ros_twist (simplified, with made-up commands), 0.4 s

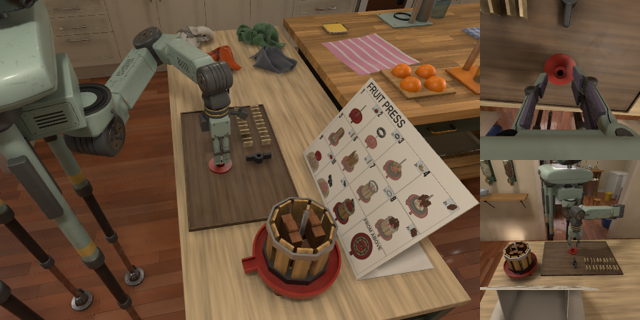R 527 -74 65, 0 0 -100, -15 -99 0, 44. Base. Camera 301 -699 702, 30 64 -71, 91 -42 0

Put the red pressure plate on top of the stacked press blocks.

twist: {linear: {x: 0.000, y: 0.000, z: -0.058}, angular: {x: 0.00, y: 0.00, z: 0.00}}
gripper: {position: 0.044}
cmd_vel: {linear: {x: 0.000, y: 0.000}, angular: {z: 0.000}}
